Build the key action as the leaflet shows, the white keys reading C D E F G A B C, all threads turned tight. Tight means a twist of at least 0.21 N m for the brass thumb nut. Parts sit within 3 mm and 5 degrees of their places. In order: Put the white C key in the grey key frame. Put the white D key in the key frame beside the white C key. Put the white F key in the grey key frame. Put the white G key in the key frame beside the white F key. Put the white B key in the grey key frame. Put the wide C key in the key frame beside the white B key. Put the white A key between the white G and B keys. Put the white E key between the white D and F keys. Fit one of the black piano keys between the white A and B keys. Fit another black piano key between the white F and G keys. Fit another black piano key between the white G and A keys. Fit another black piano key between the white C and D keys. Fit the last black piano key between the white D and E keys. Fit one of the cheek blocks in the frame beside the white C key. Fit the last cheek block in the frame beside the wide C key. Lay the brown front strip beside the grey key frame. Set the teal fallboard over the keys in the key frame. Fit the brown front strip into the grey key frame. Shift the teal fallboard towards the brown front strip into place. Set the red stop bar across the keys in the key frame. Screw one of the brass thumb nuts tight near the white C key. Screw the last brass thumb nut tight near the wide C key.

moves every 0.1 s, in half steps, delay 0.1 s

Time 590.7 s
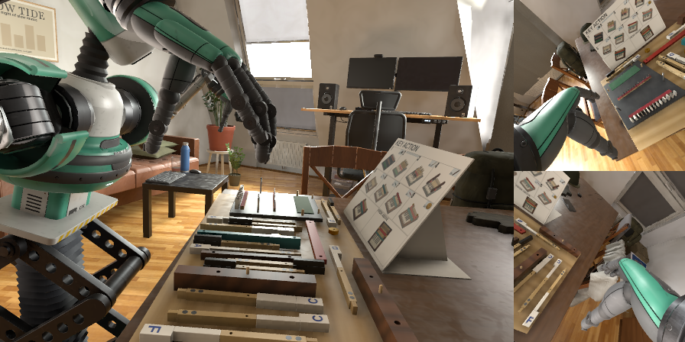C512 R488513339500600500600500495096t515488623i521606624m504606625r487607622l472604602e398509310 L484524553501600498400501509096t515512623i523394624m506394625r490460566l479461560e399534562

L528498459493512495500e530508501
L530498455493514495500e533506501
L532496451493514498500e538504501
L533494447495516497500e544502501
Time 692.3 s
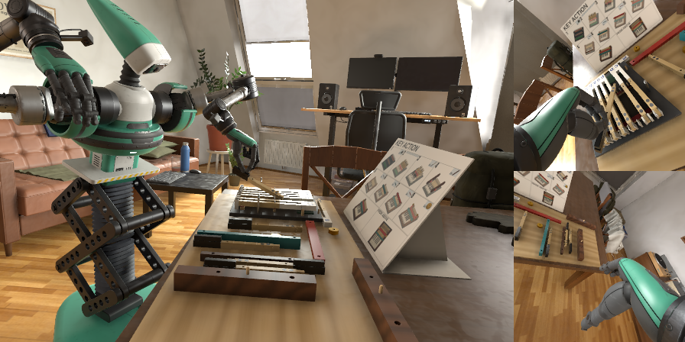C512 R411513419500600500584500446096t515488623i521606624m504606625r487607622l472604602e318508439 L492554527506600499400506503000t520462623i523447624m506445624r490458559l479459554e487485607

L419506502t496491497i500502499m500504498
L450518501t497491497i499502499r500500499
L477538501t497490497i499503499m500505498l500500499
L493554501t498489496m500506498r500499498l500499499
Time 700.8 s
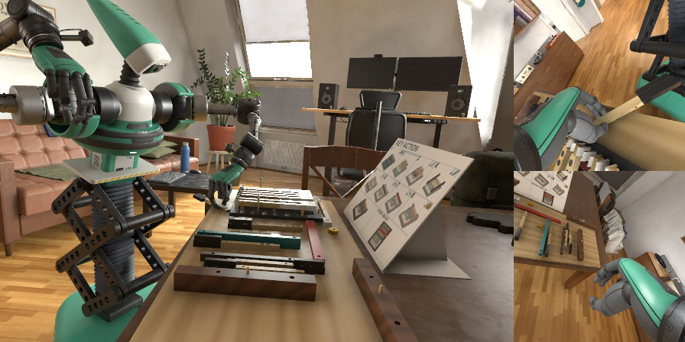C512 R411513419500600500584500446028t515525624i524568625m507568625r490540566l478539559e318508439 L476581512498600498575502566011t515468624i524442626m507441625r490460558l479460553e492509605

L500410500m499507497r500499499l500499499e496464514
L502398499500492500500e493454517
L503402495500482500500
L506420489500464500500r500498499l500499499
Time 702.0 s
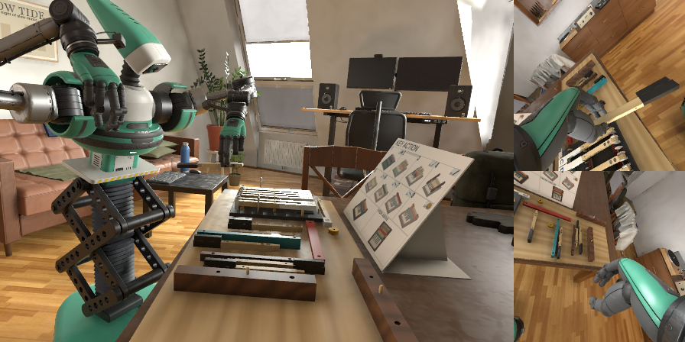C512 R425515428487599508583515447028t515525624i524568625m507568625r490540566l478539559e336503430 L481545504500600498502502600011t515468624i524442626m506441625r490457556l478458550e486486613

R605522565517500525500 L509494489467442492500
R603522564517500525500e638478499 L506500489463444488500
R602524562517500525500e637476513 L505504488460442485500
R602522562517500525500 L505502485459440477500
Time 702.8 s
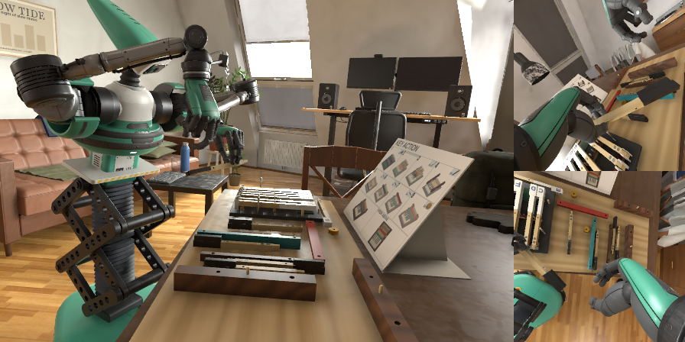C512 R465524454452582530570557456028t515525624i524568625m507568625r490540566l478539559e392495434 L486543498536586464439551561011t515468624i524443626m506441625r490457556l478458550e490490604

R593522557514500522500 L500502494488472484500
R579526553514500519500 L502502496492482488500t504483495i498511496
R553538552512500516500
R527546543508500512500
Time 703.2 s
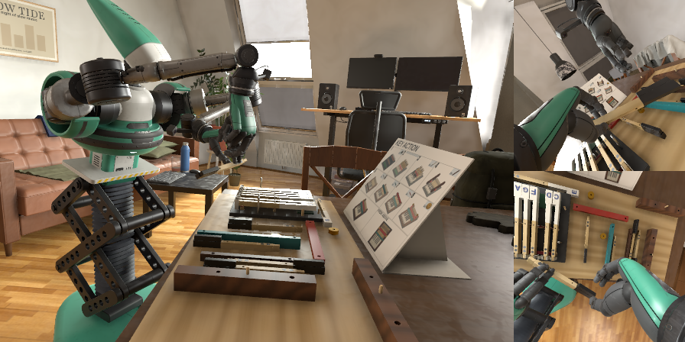C512 R484528466439569539558572463028t515525624i524568625m507568625r490540566l478539559e416494453 L487542496553577465435564542011t515468624i524443626m506441625r490457556l478458550e491493589

R504542529
R490530516
R490516506
hold
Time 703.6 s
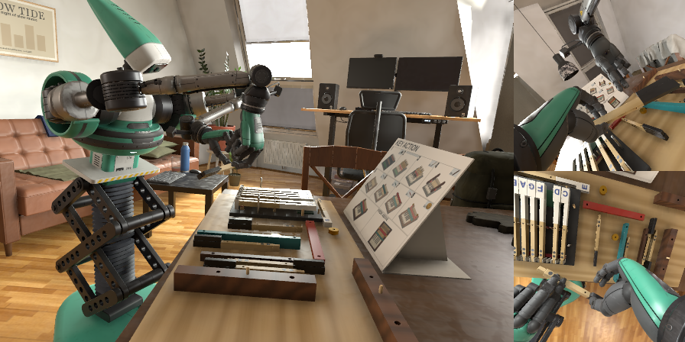C512 R486536473435565541554576465028t515525624i524568625m507568625r490540566l478539559e420498458 L487543496554576465436565541011t515468624i524443626m506441625r490457556l478458550e491493588

hold
R500498500
hold
hold
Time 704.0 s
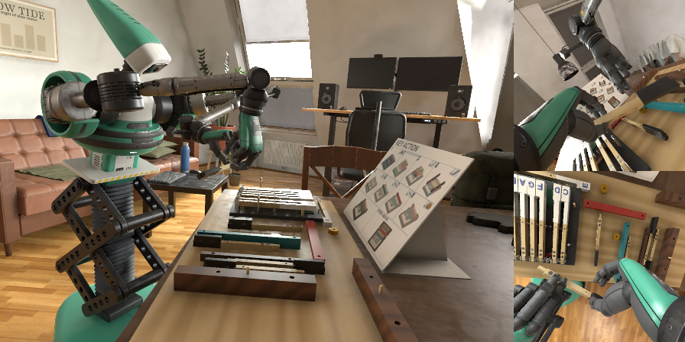C512 R486537473436565541555576465028t515525624i524568625m507568625r490540566l478539559e419498456 L487543496554576465436565541011t515468624i524443626m506441625r490457556l478458550e491493588

R499498498
R499498498 L499498498
R499498498
hold
hold
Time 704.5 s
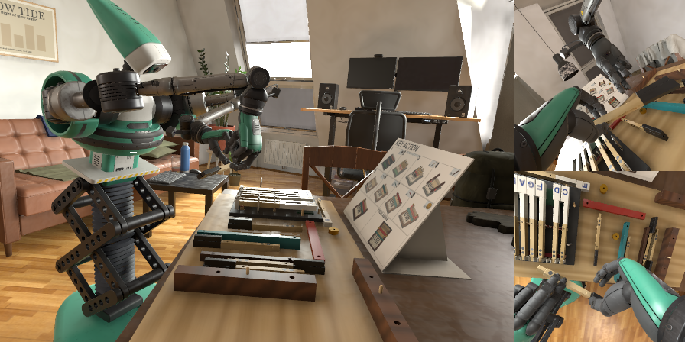C512 R485537473436565541555576465028t515525624i524568625m507568625r490540566l478539559e419498456 L487543495554576465436565541011t516468624i524443626m506441625r490457556l478458550e491493588

R490510504503500497500t500501500i500499500m500499500
R480520507506500495500
R473528508508500493500 Lm499506498
R471526509508500493500
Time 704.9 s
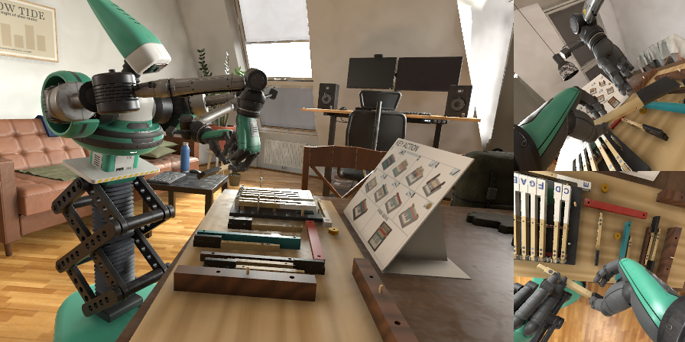C512 R484539473437565542556576466027t515526624i524568625m507568625r490540566l478539559e417500453 L487543496554576465436565541011t516468624i524443626m506441625r490457556l478458550e491493588

R475524511
R479520513503502497500
R485518513
R485514510
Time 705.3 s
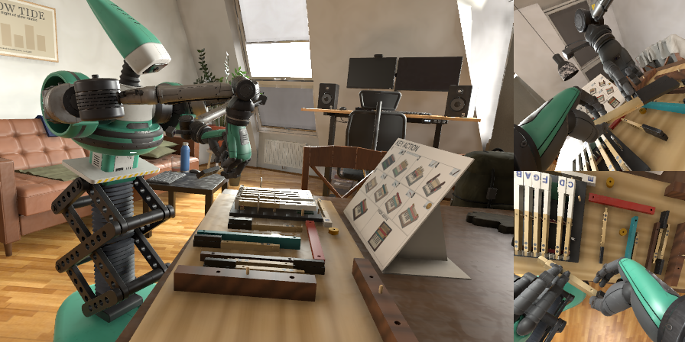C512 R479544476439566544558575469026t515526624i524567625m507567625r490540566l478539559e411503446 L487543495554576465436565541011t515468624i524443626m506441625r490457556l478458550e491493588

R490508506
hold
hold
hold
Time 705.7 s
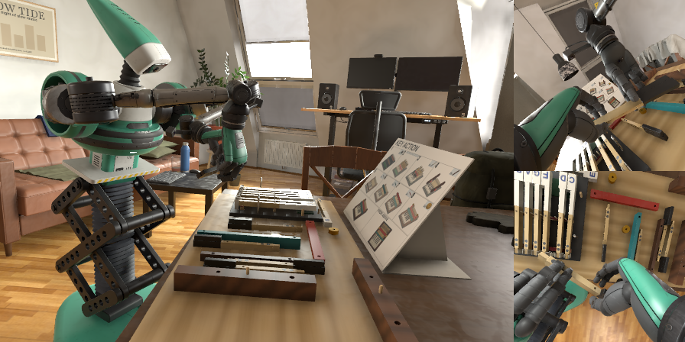C512 R477546477439566545558575469026t515526624i524567625m507567625r490540566l478539559e409505444 L487543495554576465436565541011t515468624i524443626m506441625r490457556l478458550e491493588

R500500500
hold
R500502500
hold
R501500502
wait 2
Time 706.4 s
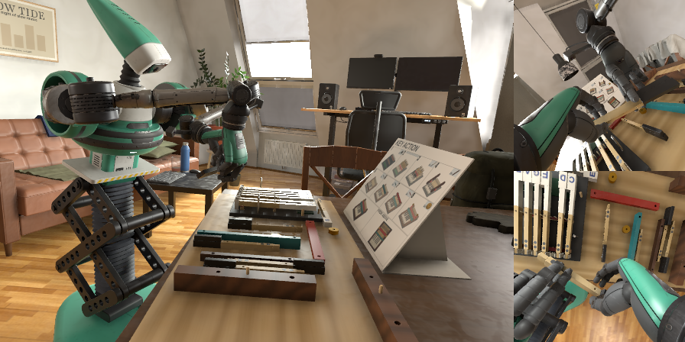C512 R477546477439566545558575469026t515526624i524567625m507567625r490540566l478539559e409505444 L487543495554576465436565541011t515468624i524443626m506441625r490457556l478458550e491493588

hold
Rt500505500i500496500m500495500 Lt502483495i497512496m500505498
hold
Rt500505500i500495500m500495500
Rt500505500i500495500m500495500
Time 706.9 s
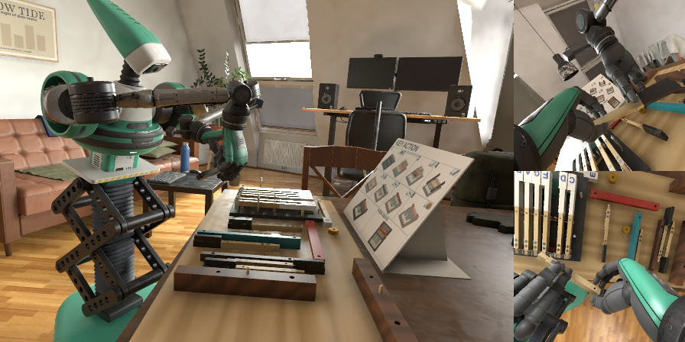C512 R477546477439566545558575469018t515531624i524564625m506563625r490540566l478539559e409505444 L487543495554576465436565541011t515468624i523443626m506441625r490457556l478458550e491493588

Rt500504500i500495500m500495500
Rt500505500i500495500m500494500
Rt499500500i500495500m500499500
Rt500502499i500499500m500498499
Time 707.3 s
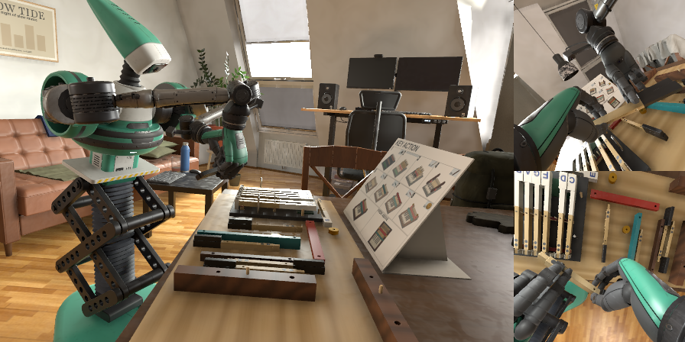C512 R477546477439566545558575469010t515533625i524558626m507558626r490540566l478539559e409505444 L487543495554576465436565541011t514468624i523443626m506441625r490457556l478458550e491493588

Rt500509497i499497499m499496498r500501499
Rt501516495i498495498m499493497r500500497l501500497
Rt502519494i498492497m499491496
Rt502518494r500500497
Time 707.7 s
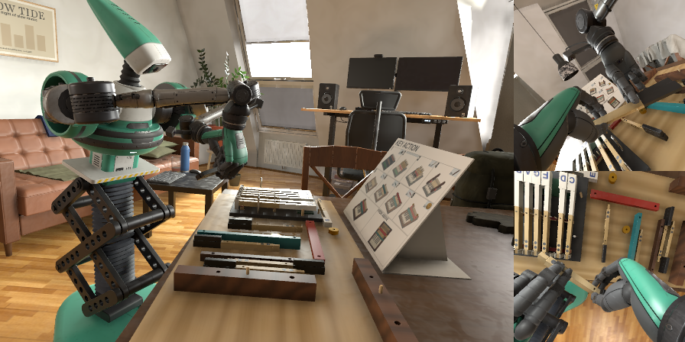C512 R477546477439566545558575469008t515535624i523558626m506558626r490540564l479539558e409505444 L487543495554576465436565541011t514468624i523443626m506441625r490457556l478458550e491493588

Ri499492497m500491496r500500497l501501498
Rr500500497l501501498
Rr500500497l500500498
Rr500500497l500500498
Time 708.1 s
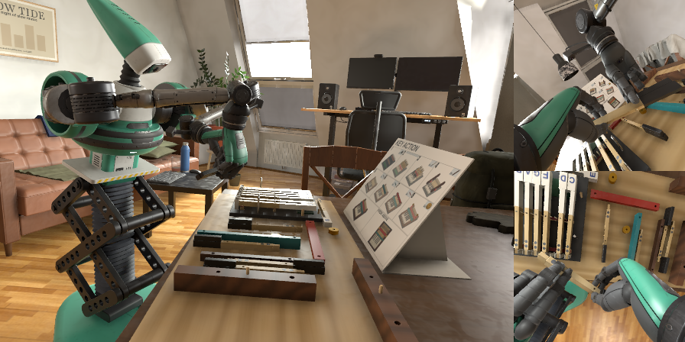C512 R477546477439566545558575469007t515535624i524558625m507558626r490540561l479540555e409505444 L487543495554576465436565541011t514468624i523443626m506441625r490457556l478458550e491493588

hold
Rr500501498l500501498 Lt503487496i499509496m500504498
Lt501496499i500503499m500501500
Lt500501500i500499500m500499500
Rr499501499l500501499 Lt500501500i499499500m500499500
Lt500501500i499498500m500498500
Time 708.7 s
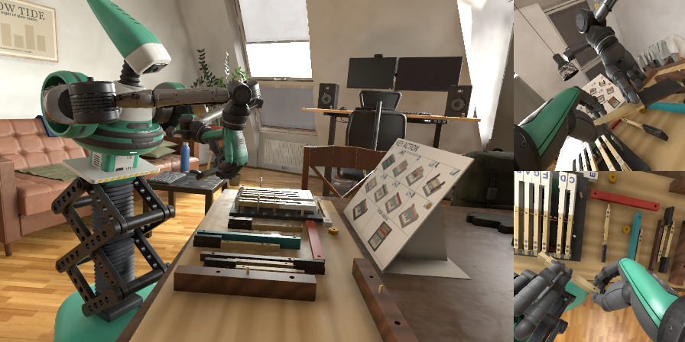C512 R477546477439566545558575469007t515535624i524558625m507558626r490541558l479541552e409505444 L487543495554576465436565541014t514470625i524442626m506440626r490457556l478458550e491493588

Lt500502500i499498500m500497500
Rr500501499 Lt500505500i500493500m500494500r500501501l500501501
Lt501506500i500491500m500494500r500501502l501503503
Lt501503500r500502506l500501504
Lt501500500r500501504l501502504
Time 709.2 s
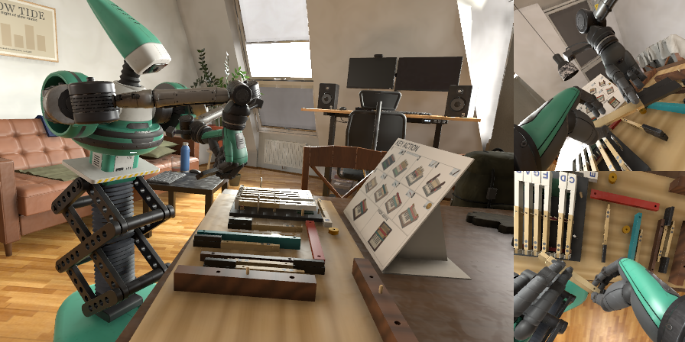C512 R477546477439566545558575469007t515535624i524558625m507557626r490542556l478542551e409505444 L487543495554576465436565541025t514475625i523435626m506434626r490458557l478459552e491493588

Li501500500r500501506l501501505
Lt500499500r500501505
Ll500499503
Ll500500502
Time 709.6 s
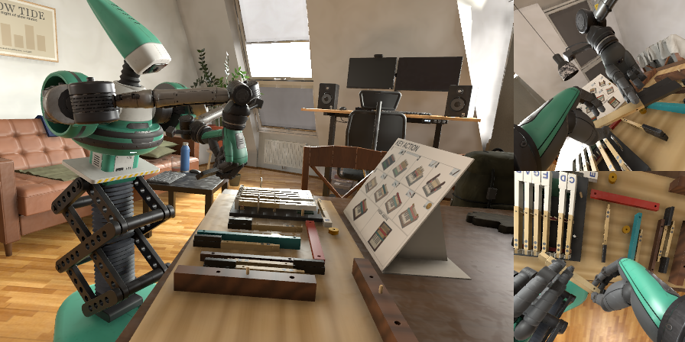C512 R477546477439566545558575469007t515535624i524558625m507557626r490542556l478542551e409505444 L487543495554576465436565541028t515475625i524432626m506433626r490460564l479461558e491493588

Ll500500501
Lr500500501
L498498501501500502500
L494490505504500507500
L490482506509500513500
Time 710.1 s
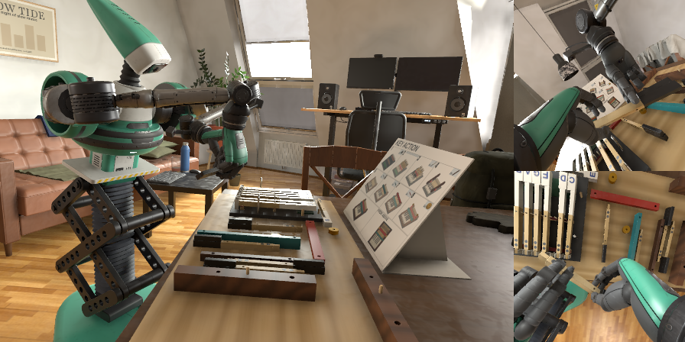C512 R477546477439566545558575469007t515535624i524558625m507557626r490542556l478542551e409505444 L487543495554577465435564541027t515475625i524432626m506433626r490460566l479461559e491493588

L487474509512500516500e495474518
L487472509514500519500
L499470511514498522500
R499500498499500498500 L516468512515494524500
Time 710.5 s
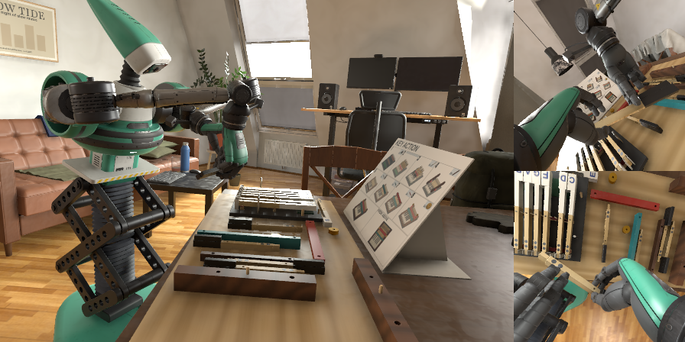C512 R477546477439566545558575469007t515535624i524558625m507557626r490542556l478542551e409505444 L484539497545584471429554545027t515475625i524432626m506433626r490460566l479461559e490489591

R500498497495504494500 L546462516515490527500
R502496493488510486500 L573458516517486528500
R504494489479520476500 L594466519515482527500
R504494486472526468500 L603482521513480524500e495498525
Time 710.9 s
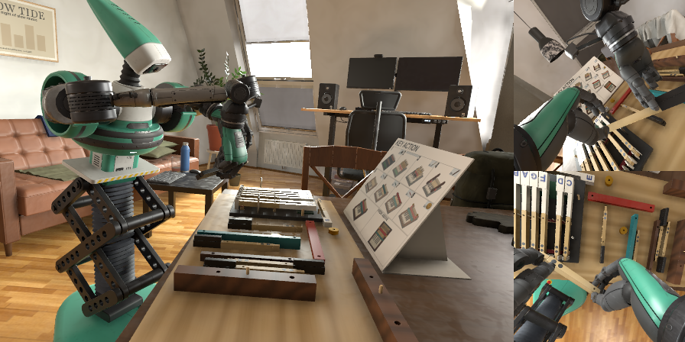C512 R477546476443570544560571465007t515535624i524558625m507557626r490542556l478542551e407504443 L492532501530594483418535545027t515475625i524432626m506433626r490460566l479461559e489487599

R505494485466530464500 L612506524509480519500
R507494483461532465500 L617522525506478513500
R508492485460532466500 L621534529504476510500
R508496488460532469500 L624536530502476509500
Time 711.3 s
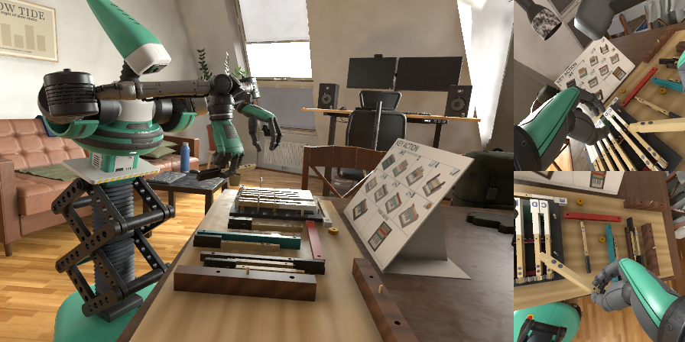C512 R479546473470589534565545439007t515535624i524558625m507557626r490542556l478542551e400501437 L513532506518598493408519535027t515475625i524432626m506433626r490460566l479461559e489489604

R508498488458534473500 L627538530502476509500e506520495
R509502486458536476500 L627538530502476509500e505512482
R514512483464542483500 L627538530502476509500
R517524477472548490500 L623542528501476507500
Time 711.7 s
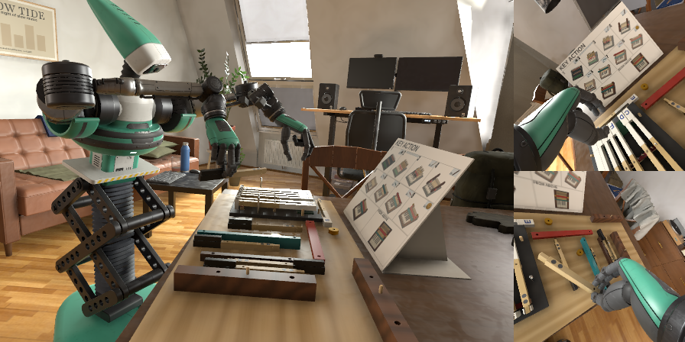C512 R482546469494599511553512416007t515535624i524558625m507557626r490542556l478542551e399496438 L538540512511599497403511519027t515475625i524432626m506433626r490460566l479461559e491493603

R522536470483556496500 L607556526501478507500
R524542466489558499500 L587568520501484504500
R520552472493552501500 L555580511500490503500
R516562478494540500500 L528588505500494500500e504534480
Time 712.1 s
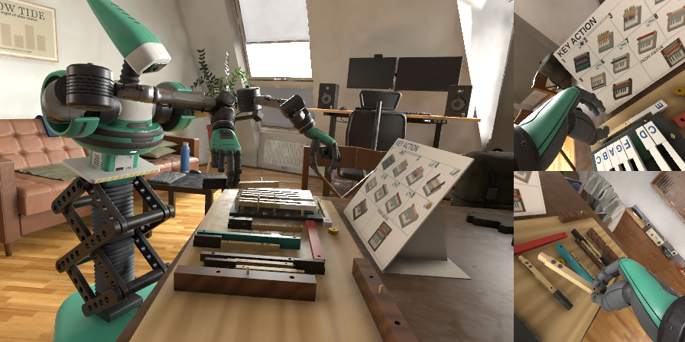C512 R487553463500600497520497402007t515535624i524558625m507557626r490542556l478542551e409498445 L560550518505600499400505505027t515475625i524432626m506433626r490460566l479461559e492498596

R509566486497526500500 L508592501e504532486
R503568492499514498500 L500586500e502530490
R500568497 L499568498
R500564500 L499544498
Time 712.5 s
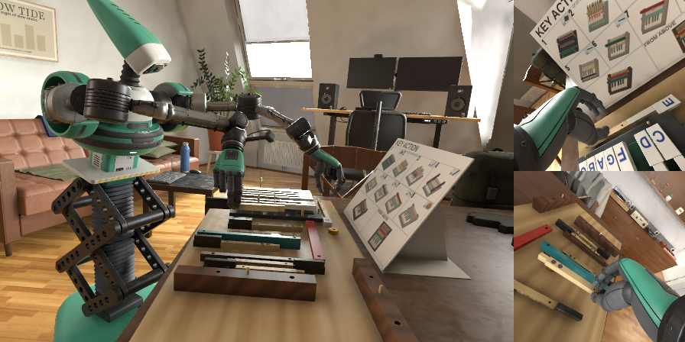C512 R489566459499600495499495400007t515535624i524558625m507557626r490542556l478542551e415505449 L563568519504600500400504503027t515475625i524432626m506433626r490460566l479461559e493505592

R498554501 L497524500
R500538500500500500500
R500520500
R500506500
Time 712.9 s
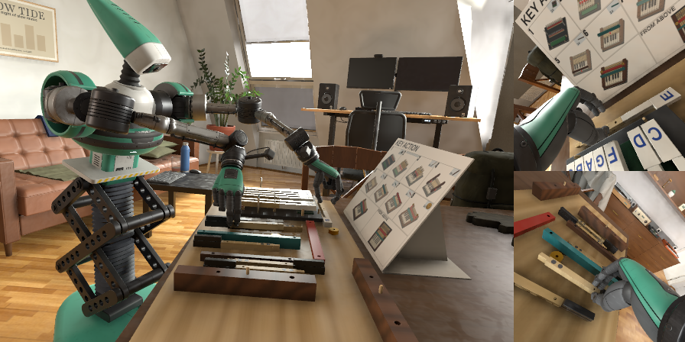C512 R489577459499600495499495400007t515535624i524558625m507557626r490542556l478542551e415510451 L563575519505600500400505503027t515475625i524432626m506433626r490460566l479461559e493508591

hold
hold
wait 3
R498496501
hold
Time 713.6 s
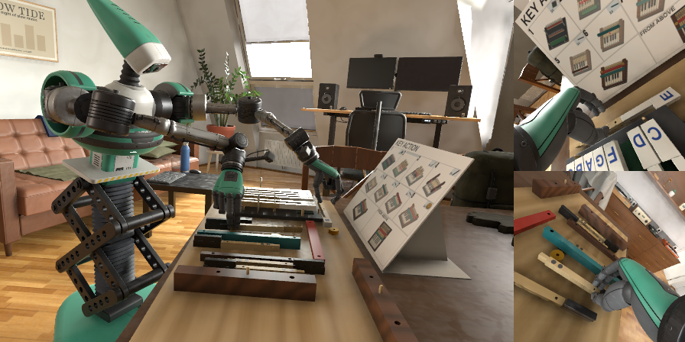C512 R489578459499600495499495400007t515535624i524558625m507557626r490542556l478542551e416511451 L563574519505600500400505503027t515475625i524432626m506433626r490460566l479461559e493508591

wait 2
R500500500
R500504500498500501500
R500508500
R498510501498498504500
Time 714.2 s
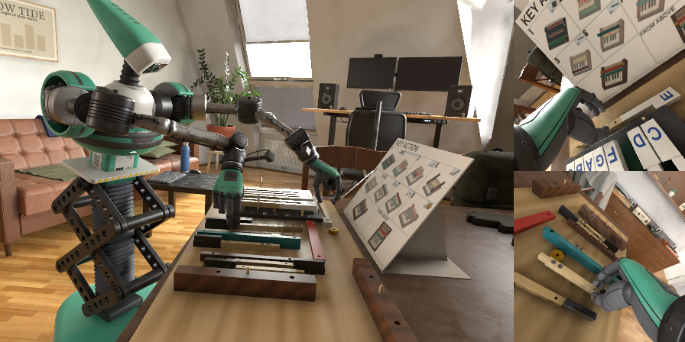C512 R489578459499600494498494400007t515535624i524558625m507557626r490542556l478542551e416511451 L563574519505600500400505503027t515475625i524432626m506433626r490460566l479461559e493508591

R497510500
R497510500
R499510498498500501500
R500510500
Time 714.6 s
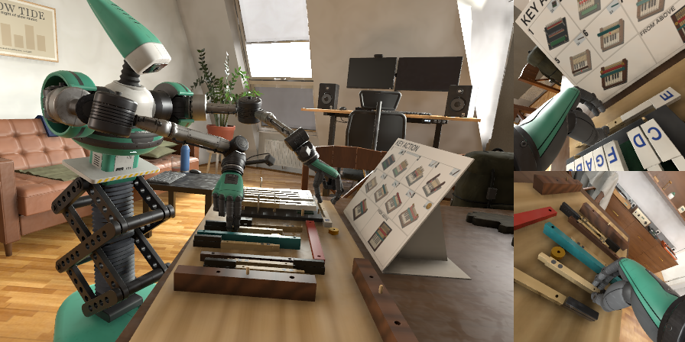C512 R489580459497600494499494400007t515535624i524558625m507557626r490542556l478542551e416512451 L563574519505600500400505503027t515475625i524432626m506433626r490460566l479461559e493508591

R500510500
hold
R500498500
hold
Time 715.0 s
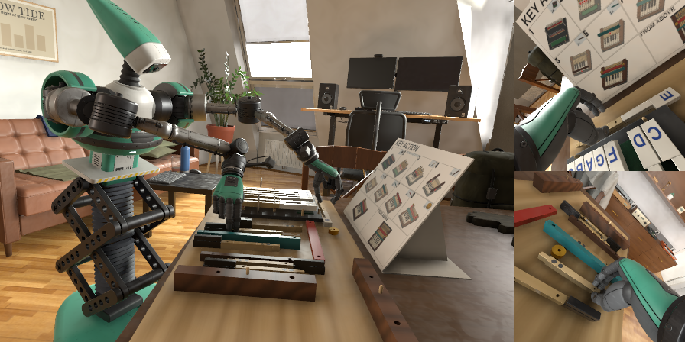C512 R489581459497600493499493400007t515535624i524558625m507557625r490542556l478542551e417512452 L563574519505600500400505503027t515475625i524432626m506433626r490460566l479461559e493508591

hold
hold
hold
hold
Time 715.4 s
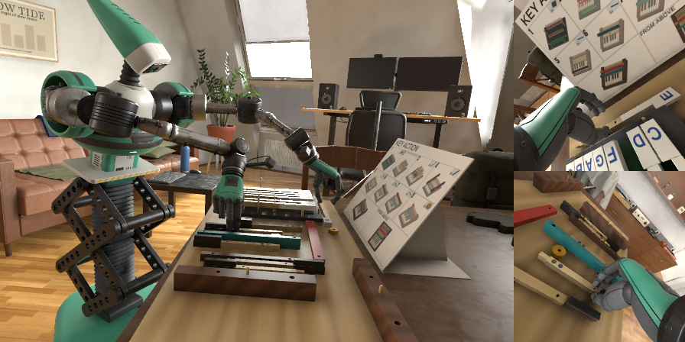C512 R489581459497600493500493400007t515535624i524558625m507557625r490542556l478542551e417512452 L563575519505600500400505503027t515475625i524432626m506433626r490460566l479461559e493508591

Rt501511497i499495498m499495498
Rt500502500i500499500m500499500
Rt500499500i500501500m500501500
Rt500499500i500502500m500502500
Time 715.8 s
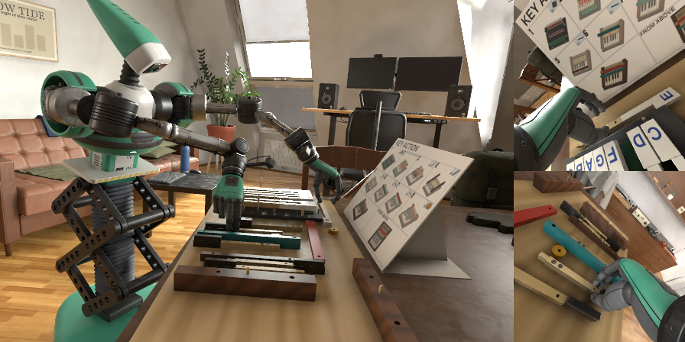C512 R489581459497600493500493400009t515534625i524558626m507558626r490542556l478542551e417512452 L563574519505600500400505503027t515475625i524432626m506433626r490460566l479461559e493508591

Rt500498500i500502500
Rt500498500i500502500m500502500
Rt500495500i500505500m500505500r500499502l500499502
Rt500497500i500504500r500499504l501498503
Rl501498505
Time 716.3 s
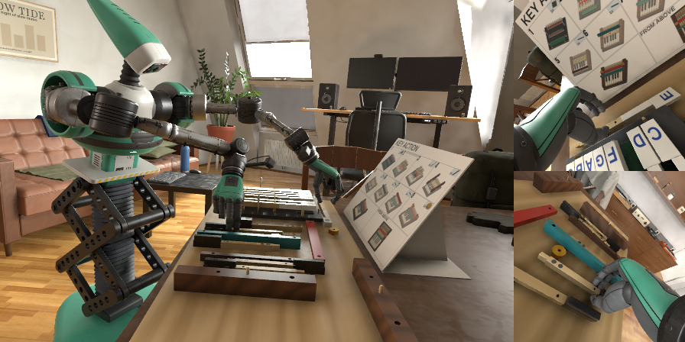C512 R489581459497600493500493400018t515530625i524563626m507563626r490541558l478541552e417512452 L563574519505600500400505503027t515475625i524432626m506433626r490460566l479461559e493508591

Rr500499506l500499503
hold
Rr500500504l500500502
Rr500500502
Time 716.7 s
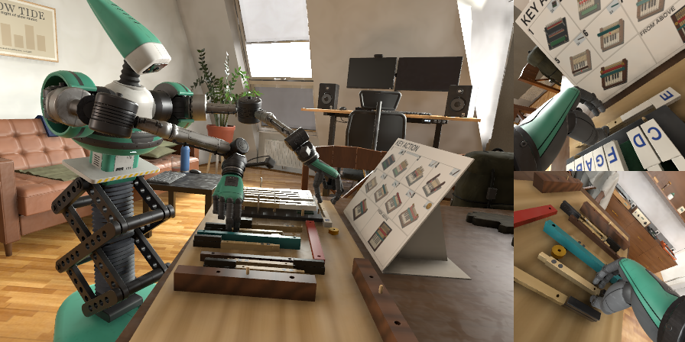C512 R489581459497600493500493400021t515529625i524564626m507565626r490540564l478539556e417512452 L563574519505600500400505503027t515475625i524432626m506433626r490460566l479461559e493508591

hold
Rr500500501l500500502
hold
R498490501
R498472501l501500501
R500444500
R499408498
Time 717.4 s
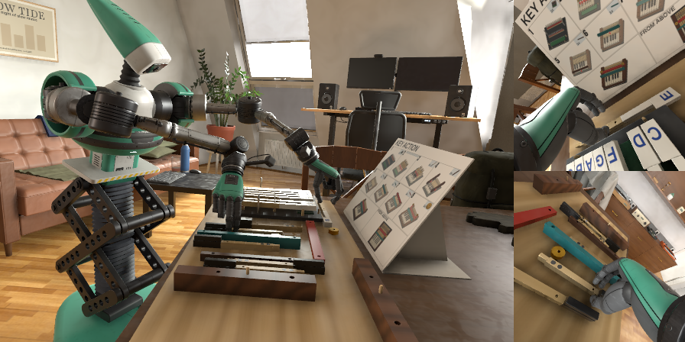C512 R489579459497600493500493400021t515529625i524564626m507565626r490540566l478539559e416511452 L563575519505600500400505503027t515475625i524432626m506433626r490460566l479461559e493508591

R490380495500498500500e478426484
R470368487502490499500e458396473
R442378471502480499500e425396454
R412400454503468500500e386424430
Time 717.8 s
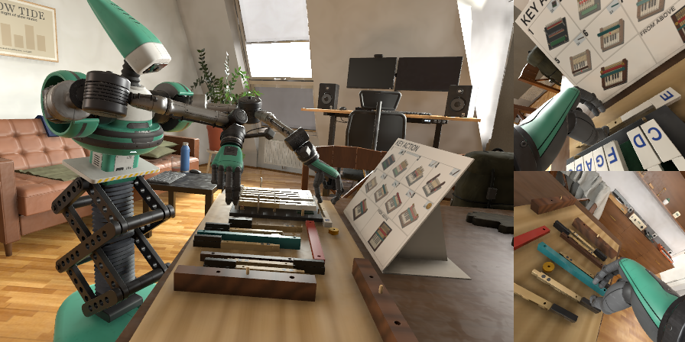C512 R487558458498600493502493400021t515529625i524564626m507565626r490540566l479539560e412497448 L563574519505600500400505503027t515475625i524432626m506433626r490460566l479461559e493508591

R392420443503460500500e357460418
R381434437503456500500e331484422
R377436435503454500500
R374442435503454503500
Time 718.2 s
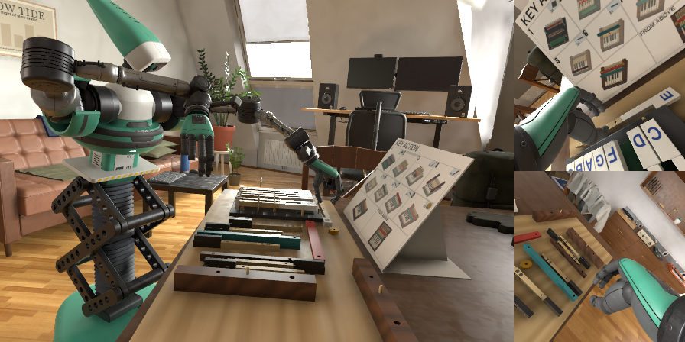C512 R467540448501600495527495404021t515529625i524564626m507565626r490540566l479539560e386486434 L563574519505600500400505503027t515475625i524432626m506433626r490460566l479461559e493507591

R377438435503454503500
R377440435503454503500
R377440435504456502500
R377440435504456502500
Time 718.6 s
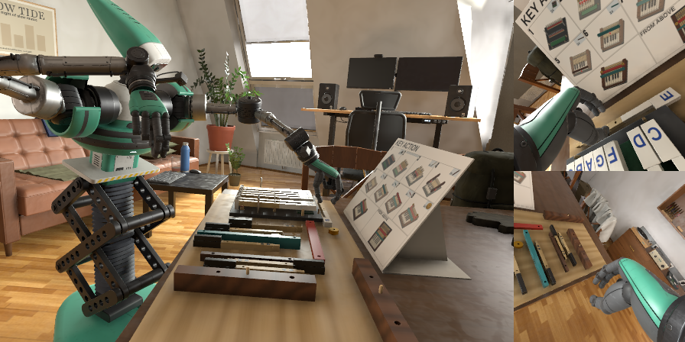C512 R443528435501600497556497417021t515529625i524564626m507565626r490540566l479539560e349494428 L563574519505600500400505503027t515475625i524432626m506433626r490460566l479461559e493508591

R382442438503458503500
R397450446501462502500
R418460458501468502500
R442472471500478503500
